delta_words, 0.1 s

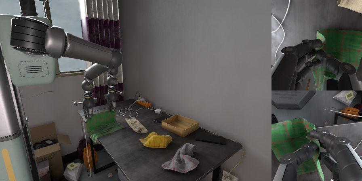R -347 417 994, -9 99 13, -54 -16 83, 0, tips 0 -5 145, 23 -3 145, 0 10 149, -23 -3 145. L -200 410 1103, -8 99 13, 54 15 -83, 0, tips 0 8 145, 23 0 145, 0 -8 149, -23 5 145. Base. Camera 1255, -1 23 97, 100 4 0

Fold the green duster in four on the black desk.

R right 1 down 1 near 3 tipaway 0t500510495i500500500m500487495r500498499 L right 2 down 1 near 2 tipaway 0t500493497i500500500m500512495r500499500 B500500500
